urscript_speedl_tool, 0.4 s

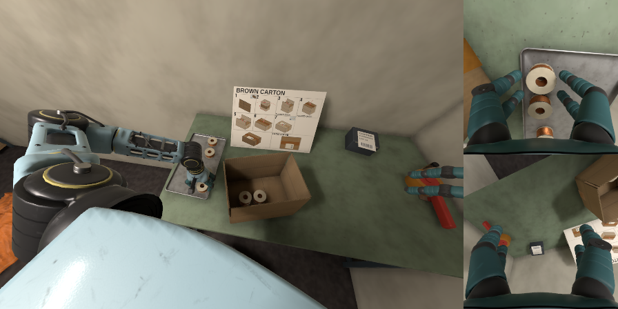R 437 303 110, 8 96 27, -88 -6 47, 112, tips 18 -66 131, 19 67 131, -19 66 131, -19 -66 131. L -130 638 295, 0 100 0, -99 0 16, 54, tips 19 35 131, 19 -36 131, -19 -36 131, -19 36 131. Base. Head 29 54. Camera 680, 0 81 58, 100 0 0

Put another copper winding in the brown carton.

speedl(in_tool([0.002, -0.003, -0.001, 0.00, 0.00, 0.00]), a=5) # right
rq_move(0) # right
set_thumb([0.000, 0.000, 0.000]) # right
set_index([0.000, 0.000, 0.000]) # right
set_middle([0.000, 0.000, 0.000]) # right
set_ring([0.000, 0.000, 0.000]) # right
speedl(in_tool([0.001, 0.000, 0.029, 0.00, 0.00, 0.00]), a=5) # left
rq_move(161) # left
set_thumb([0.000, -0.016, 0.000]) # left
set_index([0.000, 0.014, 0.001]) # left
set_middle([0.000, 0.011, 0.000]) # left
set_ring([0.000, -0.014, 0.000]) # left
set_base([0.000, 0.000, 0.000])
set_head([0.00, 0.00])
